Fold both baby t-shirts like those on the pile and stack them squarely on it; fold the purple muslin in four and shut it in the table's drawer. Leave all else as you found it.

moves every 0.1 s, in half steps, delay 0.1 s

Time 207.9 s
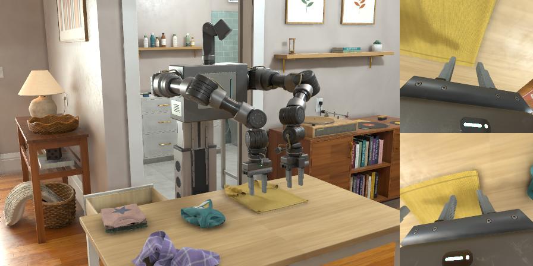C512 R553646648504600492411500454048e498544661 L595646670504600493589500546049e617546721

R461442563507500503504e466446490 L471444569507500503504e529450522
R452448573507500503500 L466448580507500503500
R447454578507500503503 L463452587507500503503
R447464578507500503500 L462462585
R451472571 L467472578505500501500
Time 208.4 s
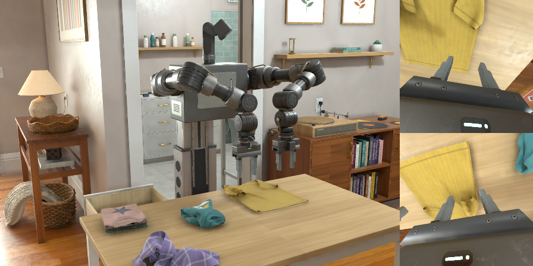C512 R542633664502600497411500454059e489532657 L588633687501600497589500546060e624535727

R463482555504500502500 L473482560
R475492536504500502500 L482490541504500502500
R488498519 L492496521
R495500508
hold
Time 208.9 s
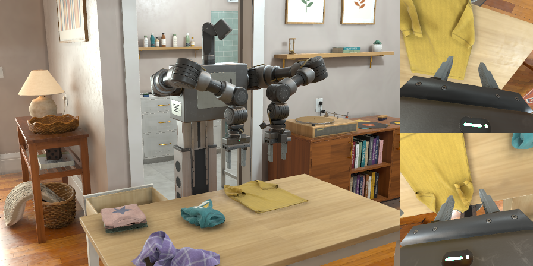C512 R534628675500600499411500454059e484529656 L582628700500600499589500546060e627532730

hold
hold
R504502507 L503504493
R510504513500502500497 L507508484500500500495
R522510524500506500500 L516514467499500498500
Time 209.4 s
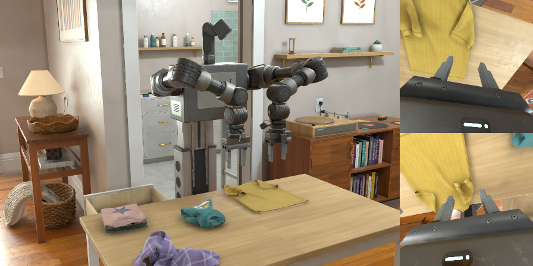C512 R535629677500600500411500455059e486529657 L583629699500600500589500546060e627532730

R530514535500510500500 L523520453497500499489
R539520546500512500497e554514521 L529528443496500498500e491514489
R544524551500514500493 L533532438496500498494e485518486
R547528551500514500500 L535534437496500498500e481522483
R548530549500514500497 L533534438495500499494
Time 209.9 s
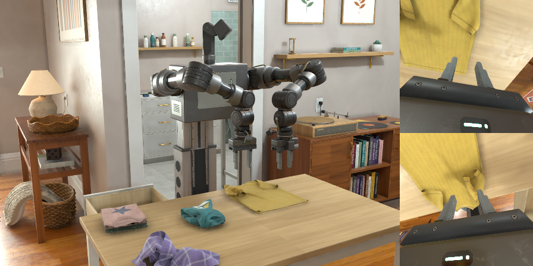C512 R543633686500600500407500463049e495532660 L589635687501600498589500546043e625535727

R550530545500514500500 L531536442493500497500
R551532542500514500500 L526536445
R550534538500514500500 L526538450496500498500
R552538537501514502497 L522538452497500499496
R552542532501514502500 L523540456497500499500
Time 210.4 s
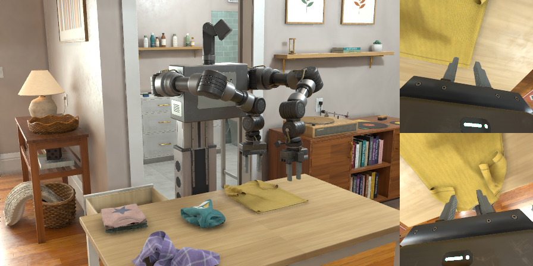C512 R555641697499600500403499475043e510541668 L596644673503600495589500546033e620543723

R552544532499514503500 L520540460
R547542528498514501500 L519536465
R541538522498512501500 L514532473
R530528515500508500500 L509524480
R520518509500506500500 L504516488
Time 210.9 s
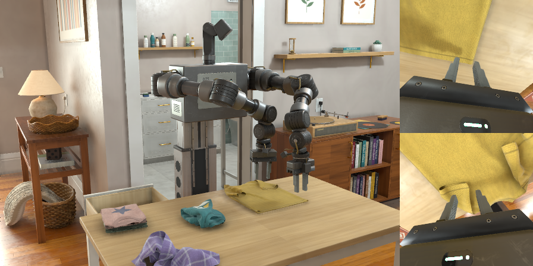C512 R567651703497600500401497486043e521551678 L601653665503600495589500546033e614551720

R509508504
hold
L500500500
hold
hold
R497510499 L500510500
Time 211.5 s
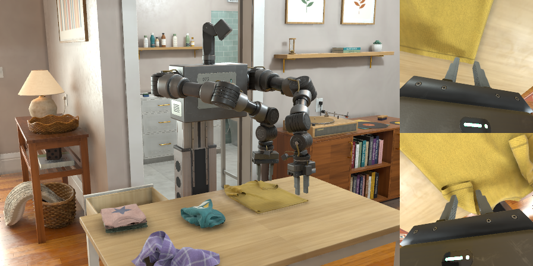C512 R568653704497600500401497488043e524553680 L601654664503600494589500546033e612553719

R496522500 L501520502
R494530501 L499526503
R496528500 L501526502
R496528500 L500524500497500499500
R496526500 L501524502
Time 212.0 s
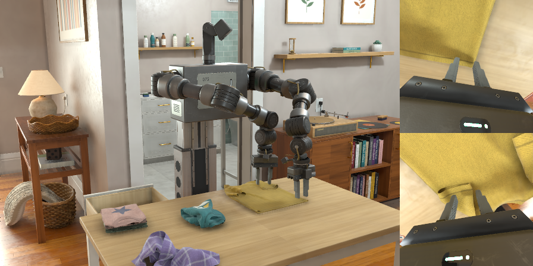C512 R567658704497600500401497488043e523557680 L601659664503600494589500546033e611557719

R496516500
L500506500
L499500498500500500497
R500500500 L500500500500500500509
hold
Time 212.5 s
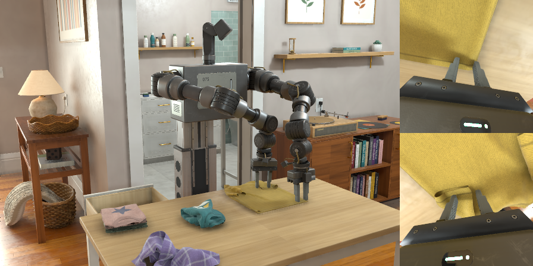C512 R567661704497600500401497488043e523559681 L601662664503600493589500546033e611559719

hold
hold
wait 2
R500502500 L500502500
R500504500 L500504500
R500506500 L498506501
